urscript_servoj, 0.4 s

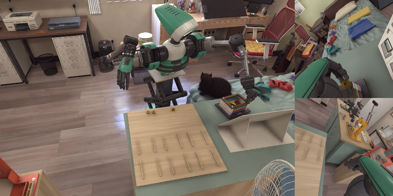R joints 130 102 -69 127 -100 115 -126, 327 -450 308, 0 0 -100, 76 -65 0, 96, tips 15 -12 123, 21 106 124, 4 106 125, -13 107 122, -28 104 102. L joints 126 31 -128 77 90 -98 134, 589 293 100, 0 1 -100, 12 -99 -1, 17, tips 16 -31 124, 23 -63 125, 6 -63 125, -10 -40 63, -21 -39 57. Torso joints 190. Base. Camera 1133 -711 925, -68 31 -66, 42 91 0
servoj([2.2702, 1.7747, -1.2068, 2.2236, -1.7399, 2.0082, -2.1984]) # right
rq_move(0) # right
set_thumb([0.015, -0.012, 0.123]) # right
set_index([0.021, 0.106, 0.124]) # right
set_middle([0.004, 0.106, 0.125]) # right
set_ring([-0.013, 0.107, 0.122]) # right
set_little([-0.028, 0.104, 0.102]) # right
servoj([2.2038, 0.5333, -2.2337, 1.3511, 1.5760, -1.7186, 2.3421]) # left
rq_move(210) # left
set_thumb([0.016, -0.031, 0.124]) # left
set_index([0.023, -0.063, 0.125]) # left
set_middle([0.006, -0.063, 0.125]) # left
set_ring([-0.010, -0.040, 0.063]) # left
set_little([-0.021, -0.039, 0.057]) # left
set_torso([0.190])
set_base([0.000, 0.000, 0.0000])

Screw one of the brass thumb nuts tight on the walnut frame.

servoj([2.2682, 1.7747, -1.2092, 2.2242, -1.7419, 2.0056, -2.1977]) # right
servoj([2.2688, 0.8625, -2.1848, 1.7635, 1.1850, -1.3702, 1.7354]) # left
rq_move(250) # left
set_thumb([0.015, -0.045, 0.120]) # left
set_index([0.023, -0.059, 0.124]) # left
set_middle([0.006, -0.057, 0.123]) # left
set_ring([-0.010, -0.040, 0.059]) # left
set_little([-0.021, -0.039, 0.054]) # left
set_base([0.000, 0.000, 0.0003])
